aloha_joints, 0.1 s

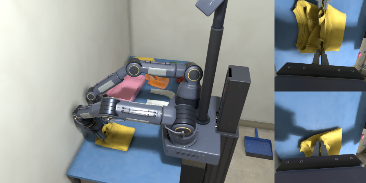R joints -16 88 -10 40 3 83 108, 530 -6 63, -47 7 -88, -88 0 47, 4. L joints 7 78 16 54 -29 80 -70, 524 133 63, -46 -9 -88, -88 1 47, 5. Torso joints 592. Base. Camera 26 1032 1159, 23 -76 -60, -96 -27 -3
[0.118, 1.365, 0.284, 0.940, -0.499, 1.401, -1.230, 0.05, -0.280, 1.533, -0.180, 0.698, 0.052, 1.452, 1.877, 0.03, 0.592, 0.000, 0.000, 0.000]

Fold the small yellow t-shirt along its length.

[0.123, 1.340, 0.284, 0.997, -0.500, 1.372, -1.214, 0.06, -0.281, 1.528, -0.180, 0.707, 0.052, 1.448, 1.876, 0.01, 0.592, 0.000, 0.000, 0.000]
